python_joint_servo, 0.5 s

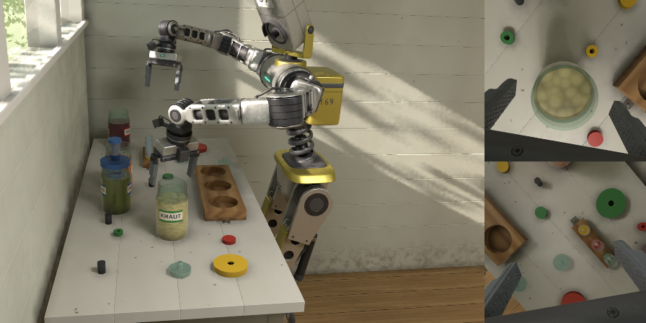R joints 109 67 -93 102 -73 89 -24, 443 -296 320, 13 22 -97, 87 -50 0, 110. L joints 104 66 -112 108 -81 66 -25, 436 270 184, 11 -23 -97, -90 -44 0, 110. Torso joints 457. Base. Camera 518 1670 750, -19 -92 -34, -98 18 5
right.servo_j([1.908, 1.173, -1.624, 1.774, -1.279, 1.558, -0.423])
right.gripper.move(0.110)
left.servo_j([1.818, 1.158, -1.958, 1.887, -1.412, 1.150, -0.440])
left.gripper.move(0.110)
torso.move(0.457)
base.move(0.000, 0.000, 0.000)

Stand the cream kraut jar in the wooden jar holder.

left.servo_j([1.758, 1.150, -1.975, 1.878, -1.452, 1.086, -0.441])
